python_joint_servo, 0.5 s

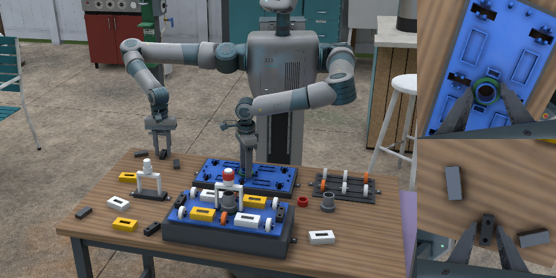R joints 61 99 -81 134 -101 73 -142, 319 -505 19, 0 -1 -100, -1 -100 1, 40. L joints 93 -2 -103 94 92 -76 26, 498 -144 42, 0 0 -100, -94 -34 0, 55. Torso joints 649. Base. Camera 2179 -74 994, -89 -11 -44, -11 99 -4
right.servo_j([1.058, 1.728, -1.411, 2.337, -1.768, 1.272, -2.484])
right.gripper.move(0.040)
left.servo_j([1.620, -0.041, -1.795, 1.641, 1.604, -1.335, 0.445])
left.gripper.move(0.055)
torso.move(0.649)
base.move(0.000, 0.000, 0.000)

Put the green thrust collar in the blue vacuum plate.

right.servo_j([1.058, 1.728, -1.412, 2.335, -1.767, 1.270, -2.486])
right.gripper.move(0.000)
left.servo_j([1.616, -0.040, -1.799, 1.640, 1.600, -1.333, 0.444])
left.gripper.move(0.068)
